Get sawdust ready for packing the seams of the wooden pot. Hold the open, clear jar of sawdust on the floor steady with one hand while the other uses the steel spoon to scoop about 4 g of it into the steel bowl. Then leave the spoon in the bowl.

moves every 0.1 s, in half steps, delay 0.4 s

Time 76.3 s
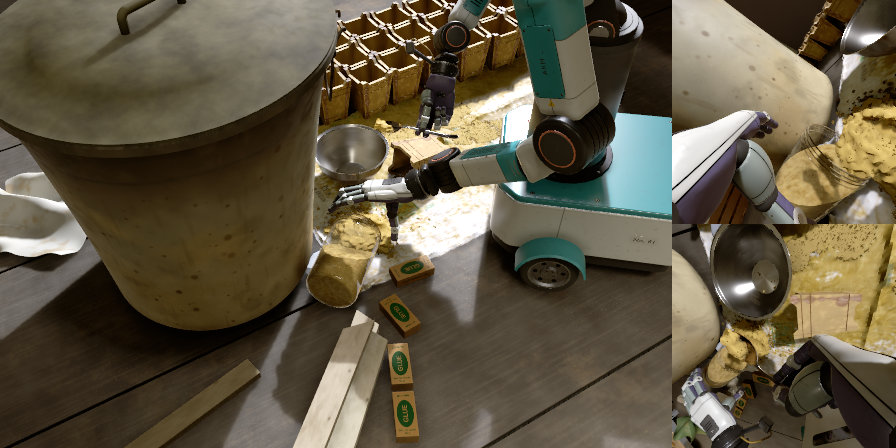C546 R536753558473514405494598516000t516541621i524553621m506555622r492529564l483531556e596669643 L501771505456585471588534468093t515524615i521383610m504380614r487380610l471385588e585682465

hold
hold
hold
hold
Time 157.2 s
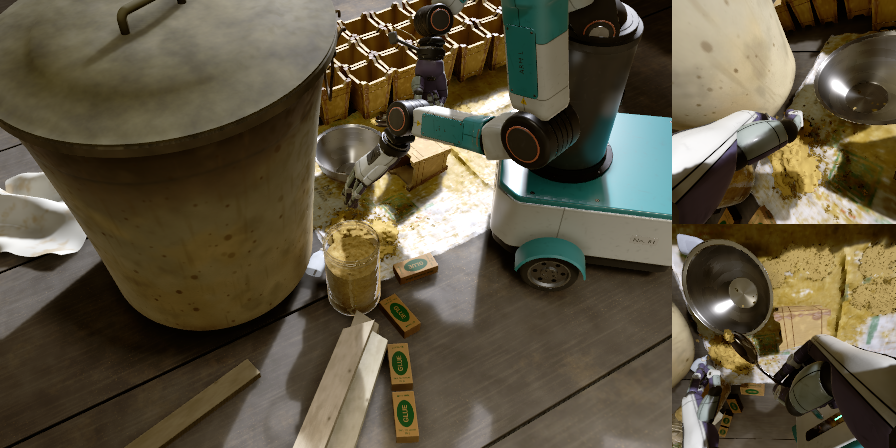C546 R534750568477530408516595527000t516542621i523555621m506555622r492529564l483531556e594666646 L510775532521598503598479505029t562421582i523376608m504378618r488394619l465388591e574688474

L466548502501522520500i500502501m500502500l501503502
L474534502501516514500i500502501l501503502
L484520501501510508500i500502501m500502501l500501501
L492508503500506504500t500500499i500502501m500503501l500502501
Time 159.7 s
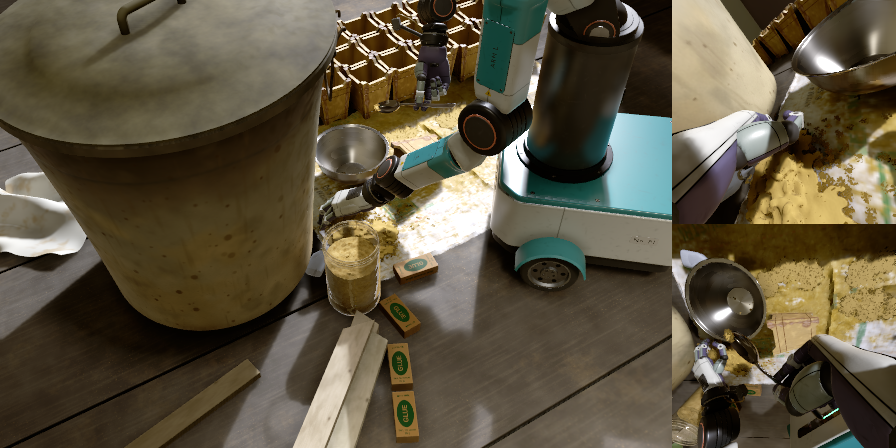C546 R535747574477530407515595527000t516542621i523555621m506555622r492529564l483531556e596660652 L493799531495600501596505472019t559422580i522390615m504385621r488396620l468400599e558691487

L520500495i500502501l500502501
L524500492i500502501
L524500494i500502501
L526500494t500500499i500502501l500502501
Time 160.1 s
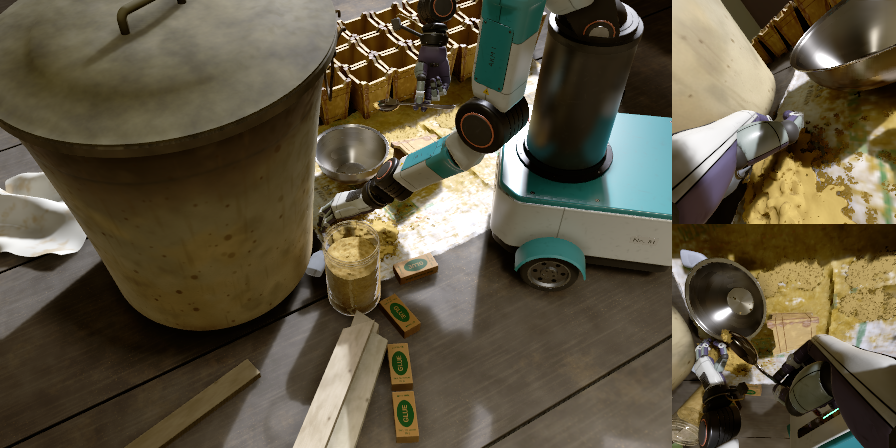C546 R535747574477530407515595527000t516542621i524554621m506556622r492529564l483531556e596660652 L493801531495600502596505472018t559422580i522393616m504385621r488396620l468403600e557691489

L526498494t498499499i500502501
L528498494t498498499i500502501
L524496496500498500500t498498499i500502501l501502501
L508480497500494500500t498499499i500502501
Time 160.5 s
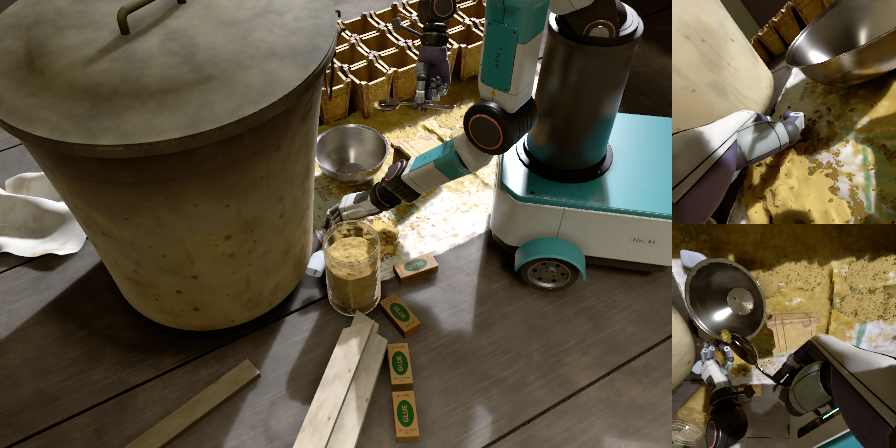C546 R536747574477530407515595527000t516542621i524554621m506556622r492529564l483531556e596660652 L497801530495600501596505472018t559423580i522395618m504385621r488396620l468405601e561691487

L494464500500488500500i500502501
L484466501500480500500i500502501l500502501
L480478499500474500500t499500499i500502501
R500500500 L474490498500468500500i500502501
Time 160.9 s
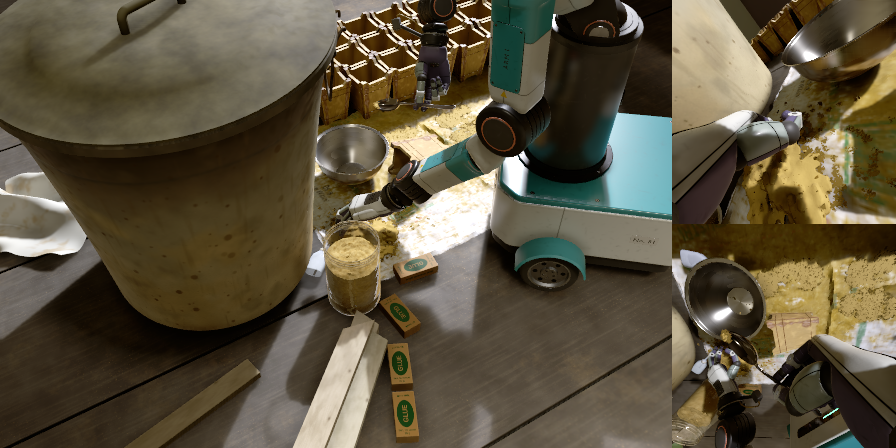C546 R536747574477530407515595527000t516542621i524554621m506556622r492529564l483531556e596660652 L504801529495600501596505472015t557421579i521398619m504385620r488396620l468407602e566690486

L472498498500466500500t499500499i499500500l500499500
L474502498500468500500t499500499i500497499l500499500
L478502498500472500500i500496499l500499500
L484502497500478500500t499500499l499497499
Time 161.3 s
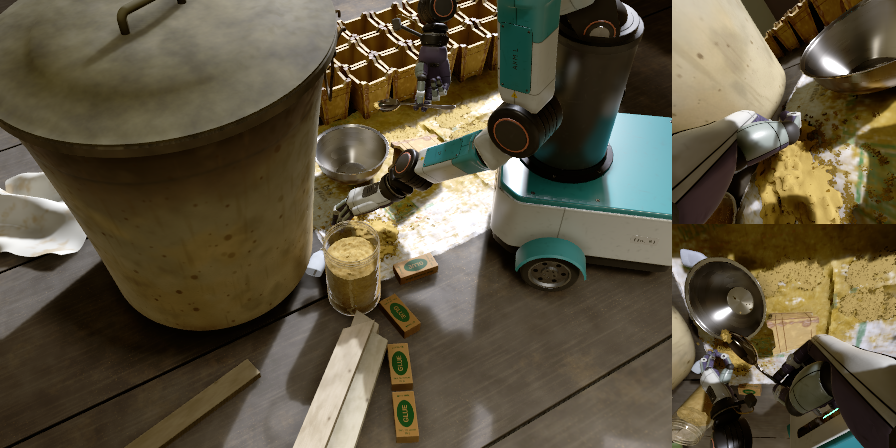C546 R536747574477530407515595527000t516542621i524554621m506556622r492529564l483531556e596660652 L501794528495600501599505486013t555421578i521400620m504385621r488396620l469409603e571690485

L490500499500486502500l499496498
L496498496
L500498498498498500500l500497499
hold
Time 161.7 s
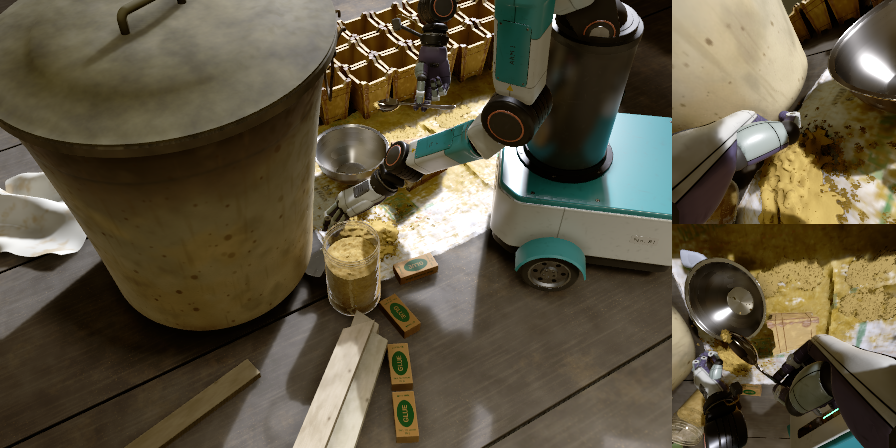C546 R536747574477530407515595527000t516542621i524554621m506556622r492529564l483531556e596660652 L495795528495600500599505510014t554421577i521399620m504385621r488396620l469408603e568691494

L500500502500500500500
L500500500
L500500500
L498512498e479502493
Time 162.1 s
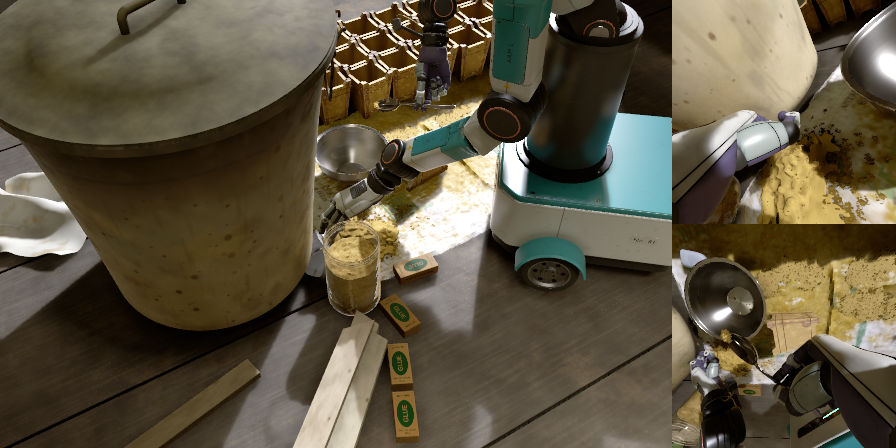C546 R536747574477530407515595527000t516542621i524554621m506556622r492529564l483531556e596660652 L494795527494600499598506517015t553421576i521397619m504385621r488396620l468404601e567691496

L496524498e461502493
Rt502511495m500495498 L496528496
L500524498
L512516501
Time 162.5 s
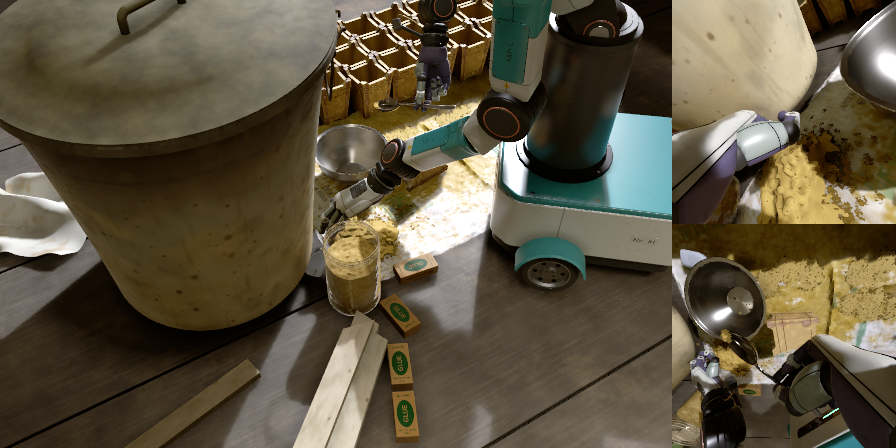C546 R536747574477530407515595527000t516542621i524554621m506556622r492529564l483531556e596660652 L494795528495600499598505517015t553421576i521397619m504385621r488396620l468403601e567691496

L522504504
L530500504t501500501
R500498500 L532500506
L531500506
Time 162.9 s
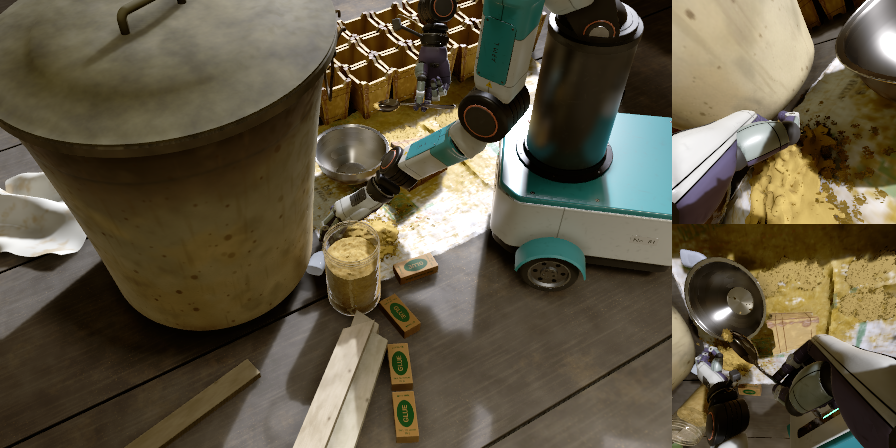C546 R536747574477530407515595527000t516542621i524554621m506555622r492529564l483531556e596660652 L494801527494600499598506517015t553421576i521397619m504385621r488396620l468403601e559691496

L528498504t500499501
R500500500 L528500504t500499501
L530500504t501500501
L528498504
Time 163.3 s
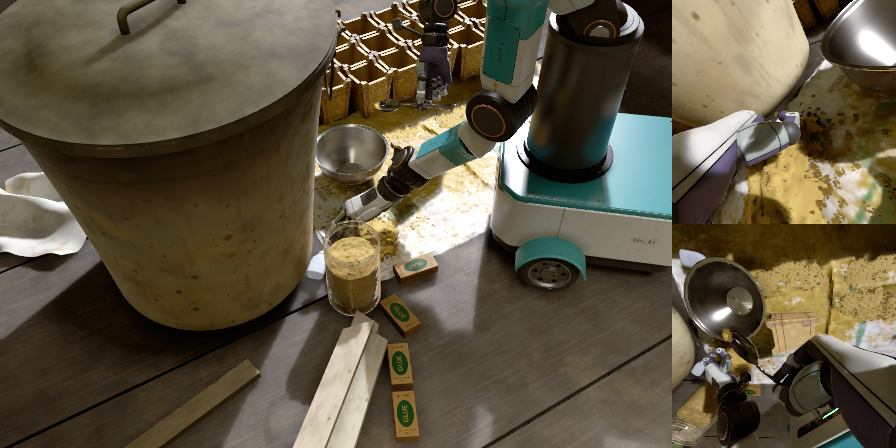C546 R536747574477530407515595527000t516542621i524554621m506555622r492529564l483531556e596660652 L500801528495600499598506517015t554421577i521397619m504385620r487395620l468403601e563691496

L524494504
L512478503500496500500
L496458500500490500500t501500500
L483452493502484498500e527496484
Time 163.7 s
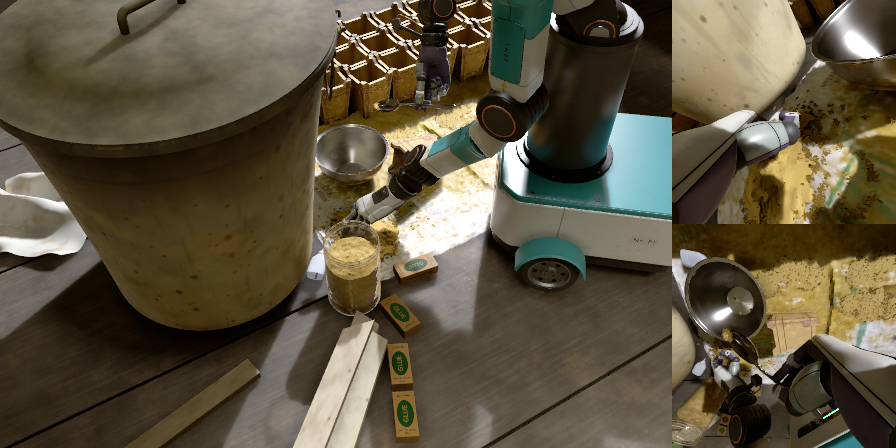C546 R535747574477530407515595527000t516542621i524554621m506555622r492529564l483531556e596660652 L506801529495600499598506517014t554420578i521397619m504385620r487395620l468403601e567691496

L475456486502478496500e509498479
L466464476502474494500e493502480
L464472471504470494500t499500499e481504485
L464476473504470494500t499500500e475504486
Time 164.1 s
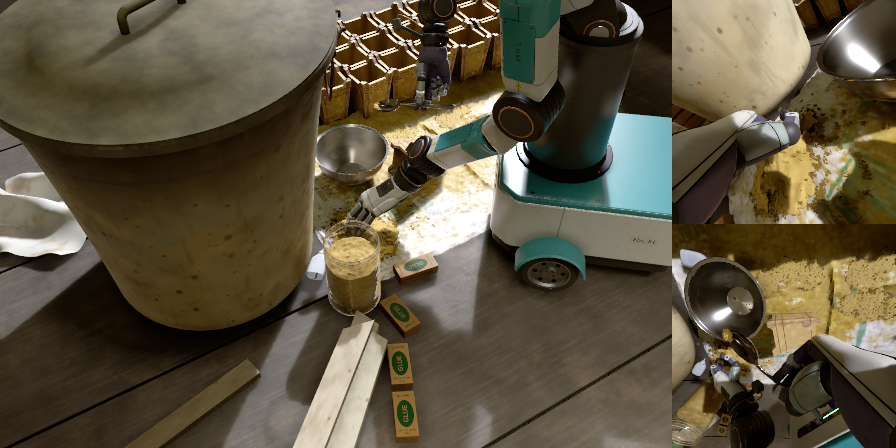C546 R536747574477530407515595527000t516542621i524554621m506555622r492529564l483531556e596660652 L508796529495600499598506521014t555420578i521397619m504385621r488396620l468403601e574690494

L468480474502472494500t499500500e473504486
L477486482502480494500t499500500e477504490
L485490489502488496500e483502491
L492494495
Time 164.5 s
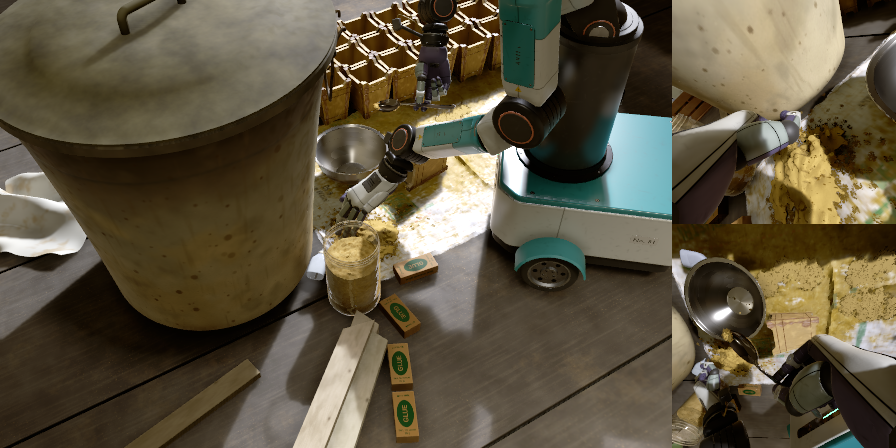C546 R536747574477530407515595527000t516542621i524554621m506555622r492529564l483531556e596660652 L502788525499600500592501539014t556420578i521397619m504385621r488396620l468403601e573690490

R500498500 Lt500500499
hold
L500498502t499500499
L500502502
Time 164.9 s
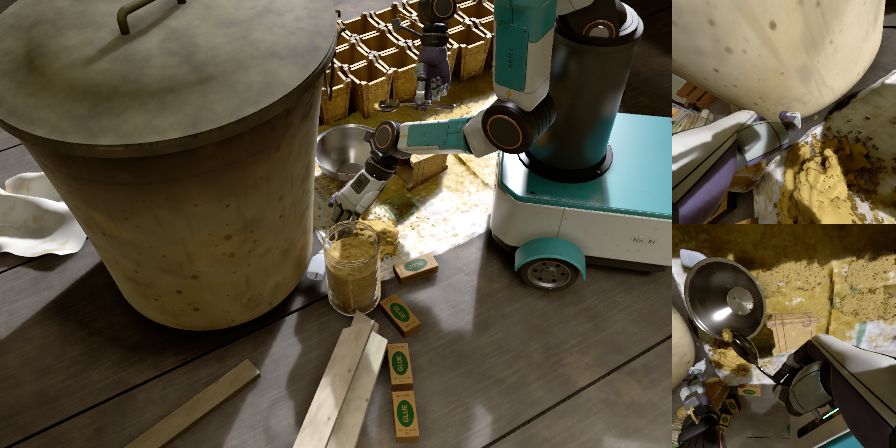C546 R536747574477530407515595527000t516542621i524554621m506555622r492529564l483531556e596660652 L497785521503600502584496554014t555421578i521397619m504385621r488396620l468403601e568690488

L500516500498506502500
L498532500496512506500
L496542498496514506500
L496544500498514504500
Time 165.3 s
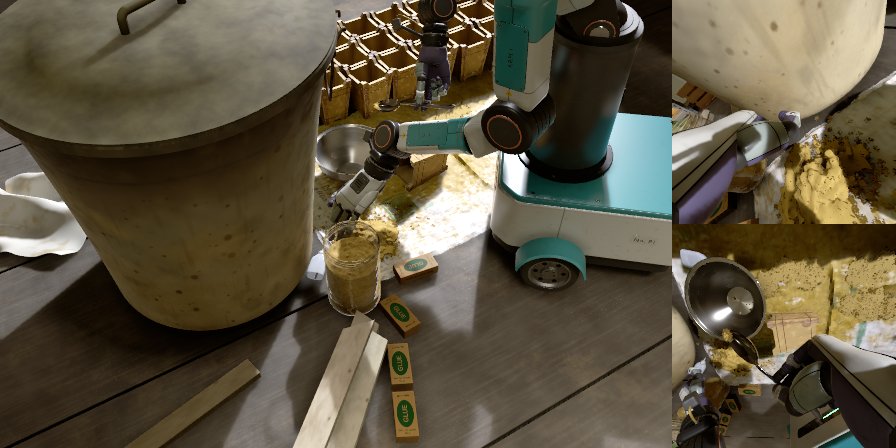C546 R536747574477530407515595527000t516542621i524554621m506555622r492529564l483531556e596660652 L496785520503600502584496554014t554420577i521397619m504385621r488396620l468403601e568690487

L498540498498510504500
L502532498
L504526502
L508520505
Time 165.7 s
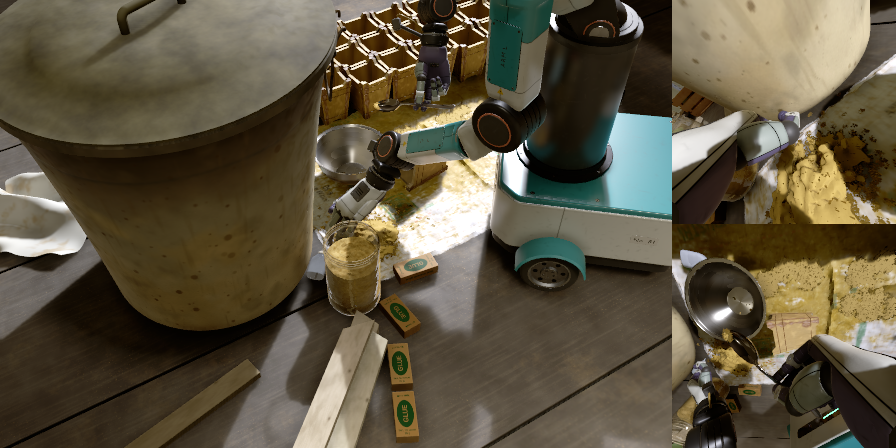C546 R536747574477530407515595527000t516542621i524554621m506555622r492529564l483531556e596660652 L496792520500600500589500546014t553420577i521397619m504385621r488396620l468403601e565691489

L515510509500498500500
L525504510500496500500
L527500512500494500500
R500498500 L529500512
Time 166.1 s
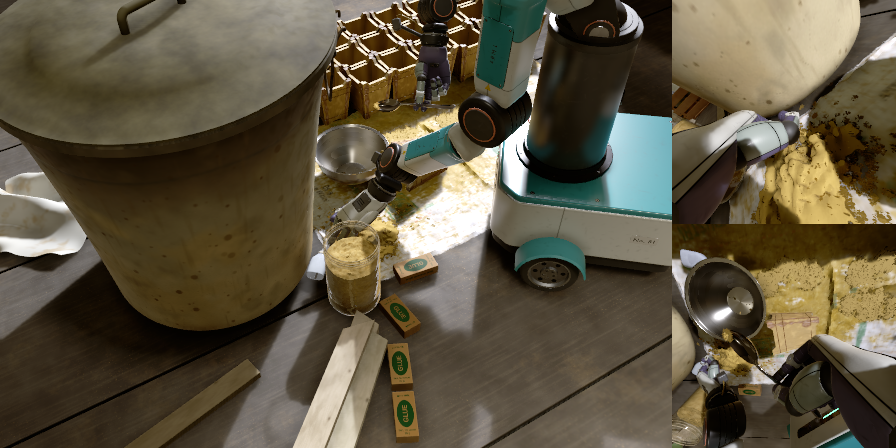C546 R536747574477530407515595527000t516542621i524554621m506555622r492529564l483531556e596660652 L496799520498600499590502544014t553420577i521397619m504385621r488396620l468403601e559691493

L527498514500496500500
L525498512500496500500t501500501
L525498510500494500500
R500500500 L523494510
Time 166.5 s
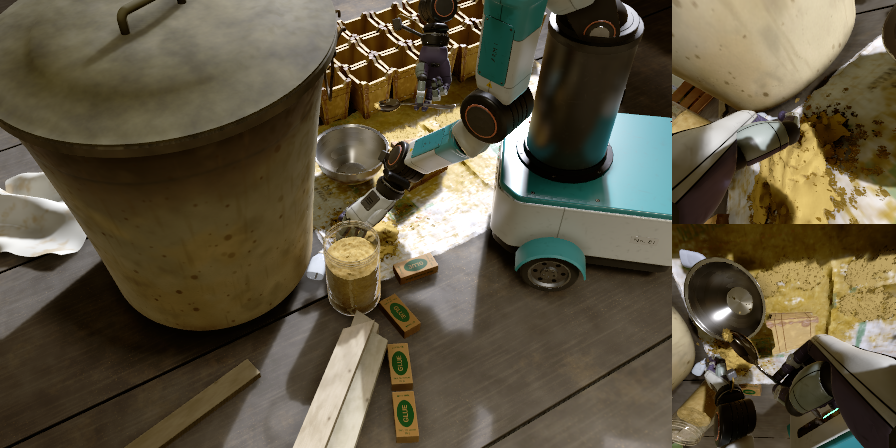C546 R536747574477530408515595527000t516542621i524554621m506555622r492529564l483531556e596660652 L501801523498600499589502546014t553420577i521397619m504385621r488396620l468403601e560691495

L511476507500496498500
L496458500502494498500
L492446495502490498500t501500501
L494442496502486498500e530496478
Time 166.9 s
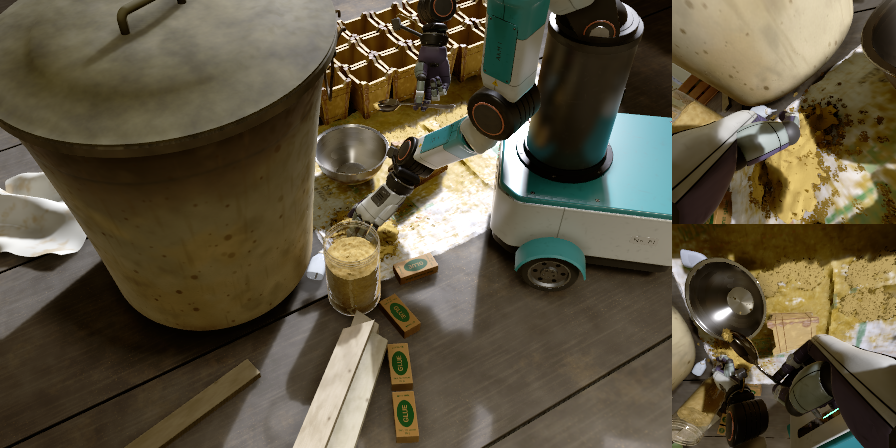C546 R535747574477530407515595527000t516542621i524554621m506555622r492529564l483531556e596660652 L507800526498600499587502549014t554420577i521397619m504385621r488396620l468403601e564691497

L500444494504476496500e521496480
L507450491506470496500e515496483
L511452491504466496500e513498485
L511452491504466496500e509500487
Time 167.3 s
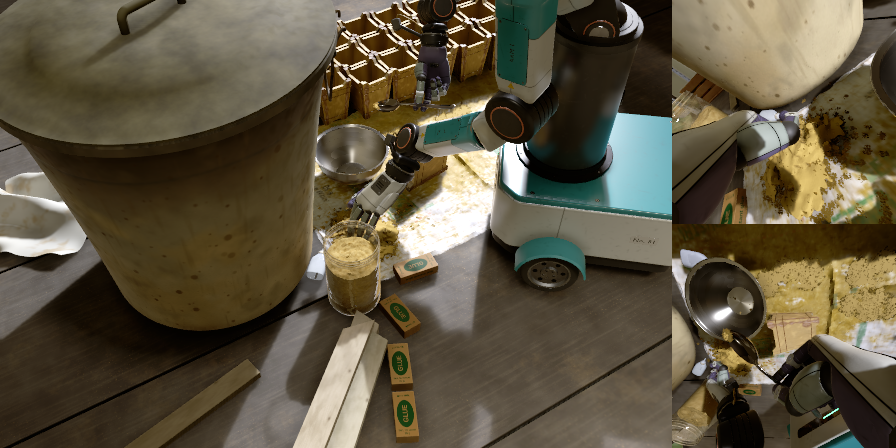C546 R535747574477530407515595527000t516542621i524554621m506555622r492529564l483531556e596660652 L507791526500600500584500555014t555420578i521397619m504385621r488396620l468403601e571690494

L510456493504470496500t499500499e505500486
L508462493504474496500t500500499e499498486
L506472496504480496500e495500488
L504482498502488498500t500500499e495500490
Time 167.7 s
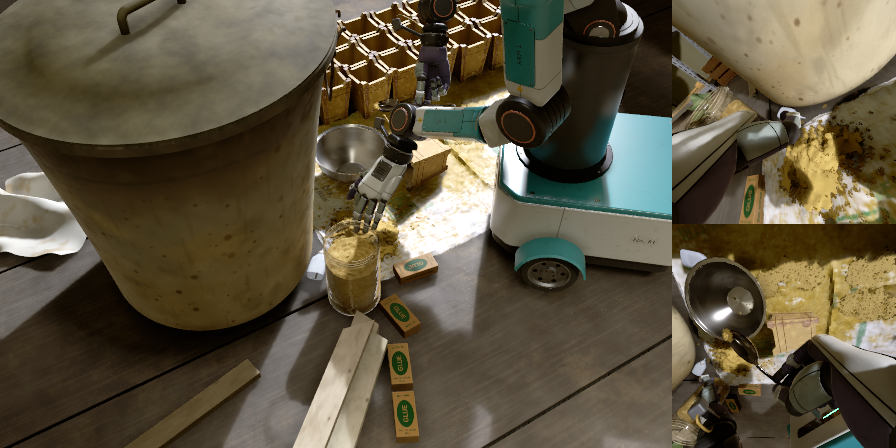C546 R536747574477530407515595527000t516542621i524554621m506555622r492529564l483531556e596660652 L508779524503600504569496573014t555420579i521397619m504385621r488396620l468403601e575689490

L502492498500494500500e496500496
L498496502500498500500t499500500
Lt499500500
hold
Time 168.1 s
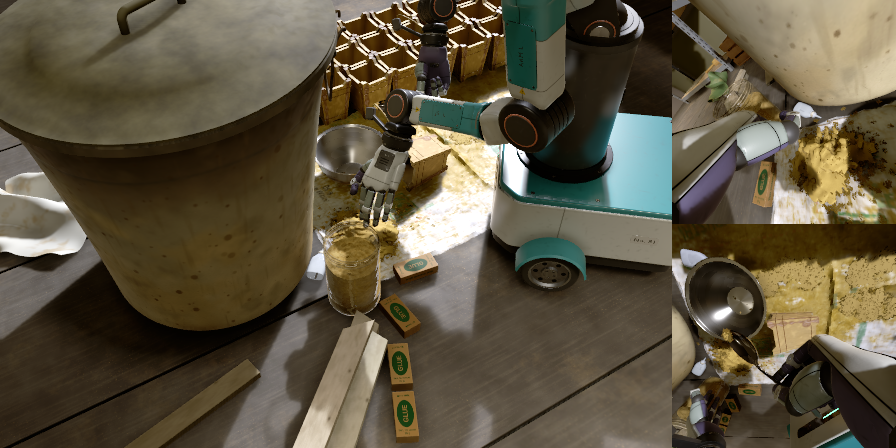C546 R536747574477530407515595527000t516542621i524554621m506555622r492529564l483531556e596660652 L510772523504600507555492583014t555420578i521397619m504385621r487396620l468403601e576689487

hold
hold
Lt501502501
Lt509513513i501500500m500501500r500506501l500501501
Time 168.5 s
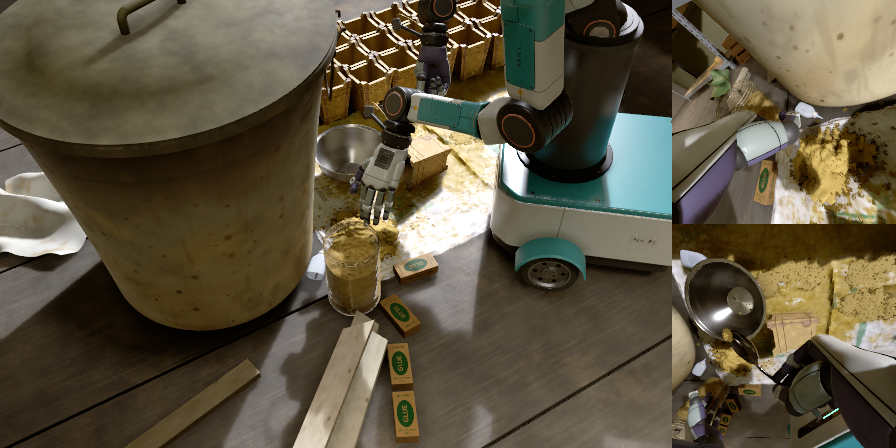C546 R535747574477530407515595527000t516542621i524554621m506555622r492529564l483531556e596660652 L510771523505600507553491584014t554420577i521397619m504385621r488396620l468403601e575689487

Lt504541535i502500500m501505501r500528501l501516505
Lt476570543i502499500m502508502r501558485l506543500
Lt458571530m502508502r503561464l511556482
Lt458550510r505540460l510543469
Lt479525499r503514477l512520471
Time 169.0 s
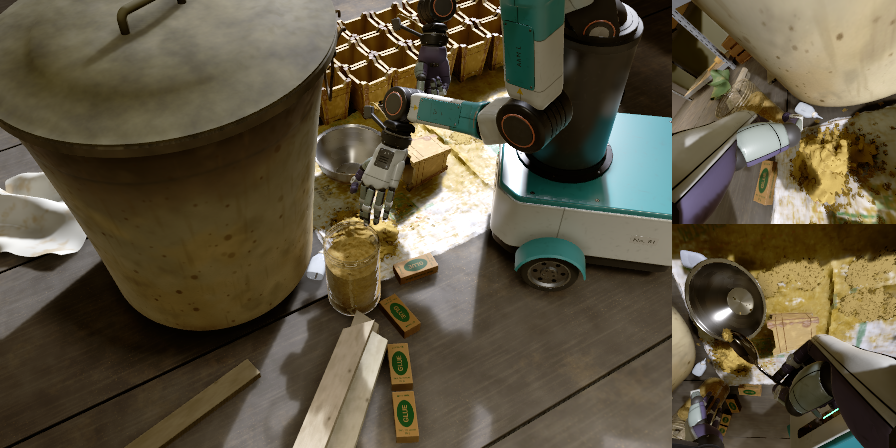C546 R535747574477530407515595527000t516542621i524554621m506555622r492529564l483531556e596660652 L510771523505600507553491584021t560428585i522397619m504386621r488400621l468404601e575689487

Lt491510498r501504491l507505486
Lt496504499r500501495l502502496
L504502494498502498500r500501495l501501497
L509506487494506496500r500501497e493502482
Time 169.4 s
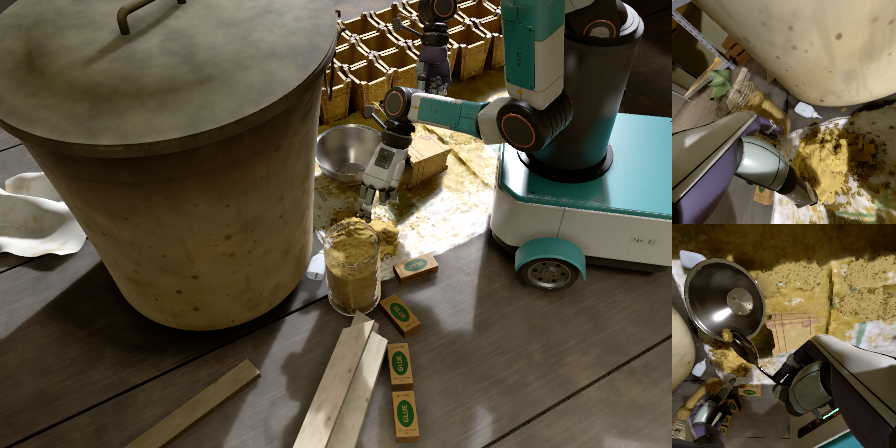C546 R536747574477530408515595527000t516542621i524554621m506555622r492529564l483531556e596660652 L510771523505600507553491584093t521504623i523396619m506394623r491466586l479464582e575689487

L515510481490514495500r500501498e484502471
L518516473487520493500e484500469
L524520468483522489500e490498475
L526522466481524487500e493498480
